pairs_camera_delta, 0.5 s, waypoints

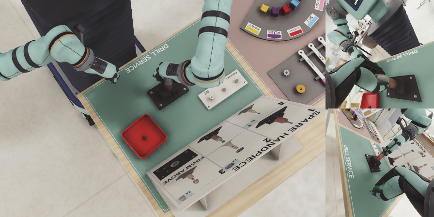R -149 -85 1237, 4 31 95, 93 33 -15, 2, tips 12 28 104, 13 48 105, 6 38 53. L 17 -81 1210, -2 31 95, 95 31 -8, 17, tips 14 -24 104, 20 -53 105, 5 -53 105. Base. Camera 1234, 1 -30 -95

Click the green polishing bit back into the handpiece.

R: position x=+0 y=+0 z=+0 rotation rx=+0.1 ry=+0.1 rz=-0.1 grip=-2 thumb thumb_x=+1 thumb_y=+9 thumb_z=-2 index index_x=+1 index_y=-9 index_z=-3 middle middle_x=+0 middle_y=+0 middle_z=+0 | L: position x=+0 y=+1 z=-1 rotation rx=+0.2 ry=+6.9 rz=+20.8 grip=+2 thumb thumb_x=+0 thumb_y=+2 thumb_z=+0 index index_x=+0 index_y=-2 index_z=+0 middle middle_x=+0 middle_y=-2 middle_z=+0 | base forward=+0 left=+0 turn_left=+0.0
